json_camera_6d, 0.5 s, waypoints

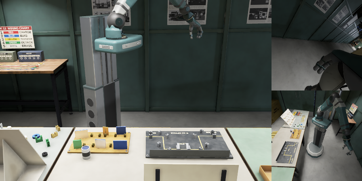R 447 -404 1880, 5 94 34, 89 -19 41, 46, tips 15 16 125, 21 76 126, 4 77 125. Base. Camera 728, -2 -94 -35
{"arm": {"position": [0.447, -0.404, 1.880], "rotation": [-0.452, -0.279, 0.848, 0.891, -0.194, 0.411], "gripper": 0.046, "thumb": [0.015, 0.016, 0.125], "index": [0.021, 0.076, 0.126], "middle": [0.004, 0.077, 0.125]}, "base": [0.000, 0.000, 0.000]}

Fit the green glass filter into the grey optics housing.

{"arm": {"position": [0.499, -0.349, 1.776], "rotation": [-0.319, -0.255, 0.913, 0.944, -0.172, 0.281], "gripper": 0.029, "thumb": [0.015, 0.023, 0.124], "index": [0.021, 0.069, 0.125], "middle": [0.004, 0.070, 0.125]}, "base": [0.000, 0.000, 0.000]}
